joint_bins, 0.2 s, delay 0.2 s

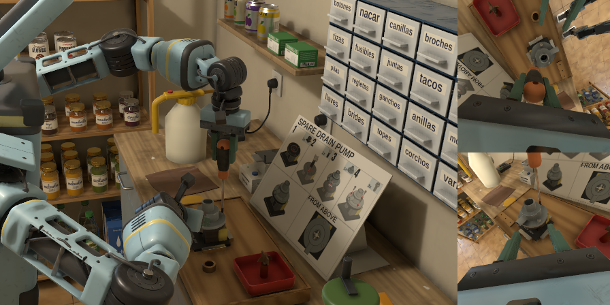R joints 72 54 -86 130 -148 38 44, 420 -78 152, 54 65 -53, 77 -64 1, 56. L joints 115 2 -104 60 -68 89 105, 519 -4 269, -1 0 -100, -76 65 1, 32. Torso joints 519. Base. Camera 79 -1225 877, 32 85 -42, 94 -33 3

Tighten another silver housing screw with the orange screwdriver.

128 128 128 128 128 128 128 129 131 127 120 128 135 123 158 0 128 128 128 128
